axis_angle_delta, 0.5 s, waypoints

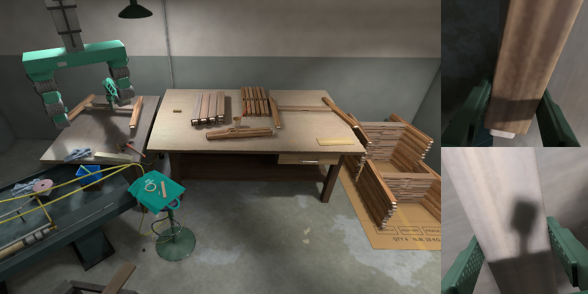R 460 -177 885, -1 1 -100, -82 58 2, 72. L 409 258 885, -1 1 -100, -59 -81 0, 49. Base. Camera -1999 32 2122, 70 -38 -60, -48 -88 0

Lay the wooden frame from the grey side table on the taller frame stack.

right position: -4.3 -14.4 12.9; rotation: -0.41 -0.91 0.03 1.0; gripper: 6.2
left position: -4.5 -14.6 12.2; rotation: -0.41 -0.91 0.03 1.0; gripper: 3.9
base: 0.0 0.0 0.0
